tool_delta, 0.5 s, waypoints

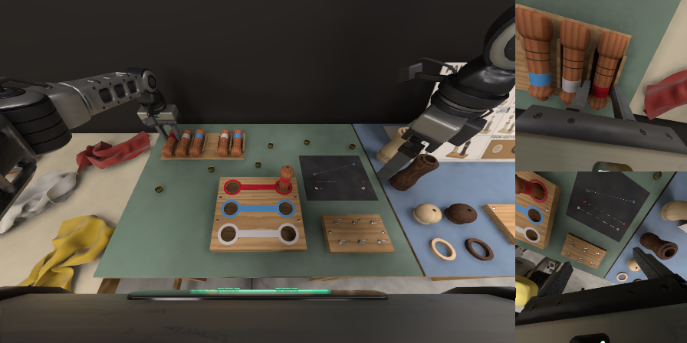R 292 273 226, 0 100 0, 76 0 65, 110. L -323 453 480, 0 100 0, -100 0 0, 39. Base. Head 0 55. Camera 484, 0 82 57, 100 0 0

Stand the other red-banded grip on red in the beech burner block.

R500500500 L500500500500500500461 B500500500
